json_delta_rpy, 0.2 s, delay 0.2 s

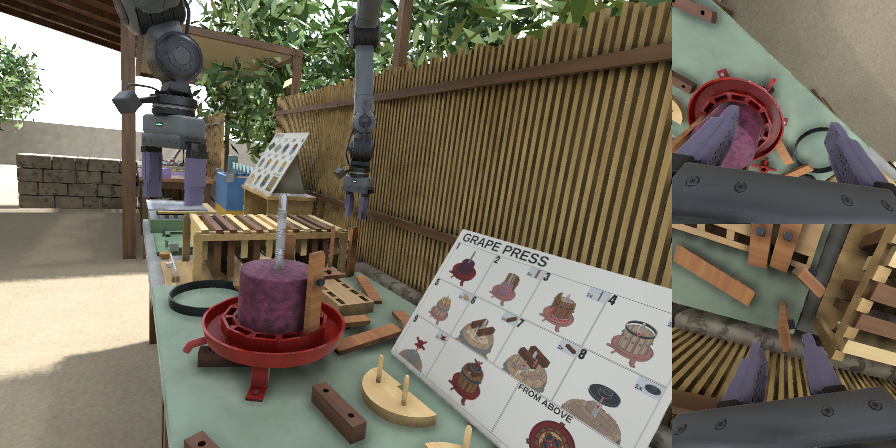R -20 -516 212, 0 0 -100, 72 -69 0, 40. L 400 39 310, 0 0 -100, 77 -63 0, 94. Base. Camera 228 695 396, -15 -97 -18, -99 14 9

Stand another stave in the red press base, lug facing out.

{"right": {"position": {"x": 0.1, "y": -0.2, "z": -15.0}}}
